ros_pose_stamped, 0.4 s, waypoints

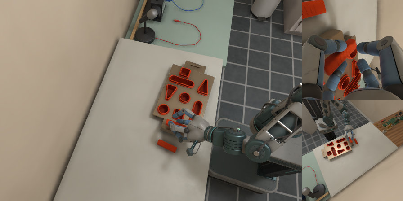R 572 215 108, 79 -22 -57, 20 -80 57, 37, tips 0 -29 157, 24 0 155, 0 26 155, -30 0 157. Base. Camera 585 532 961, 12 -41 -91, -95 -32 1
pose: {position: {x: 0.5724, y: 0.2147, z: 0.1078}, orientation: {x: 0.859, y: 0.222, z: 0.400, w: 0.230}}
gripper: {position: 0.0366}
thumb: {thumb_x: 0.0000, thumb_y: -0.0292, thumb_z: 0.1572}
index: {index_x: 0.0238, index_y: 0.0000, index_z: 0.1551}
middle: {middle_x: 0.0000, middle_y: 0.0264, middle_z: 0.1554}
ring: {ring_x: -0.0303, ring_y: 0.0000, ring_z: 0.1573}
base: {forward: 0.0000, left: 0.0000, turn_left: 0.000}

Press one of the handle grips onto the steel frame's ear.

pose: {position: {x: 0.5753, y: 0.2145, z: 0.1061}, orientation: {x: 0.860, y: 0.222, z: 0.398, w: 0.230}}
gripper: {position: 0.0335}
thumb: {thumb_x: 0.0000, thumb_y: -0.0259, thumb_z: 0.1562}
index: {index_x: 0.0241, index_y: 0.0000, index_z: 0.1555}
middle: {middle_x: 0.0000, middle_y: 0.0270, middle_z: 0.1553}
ring: {ring_x: -0.0248, ring_y: -0.0010, ring_z: 0.1558}
base: {forward: 0.0008, left: 0.0000, turn_left: 0.000}
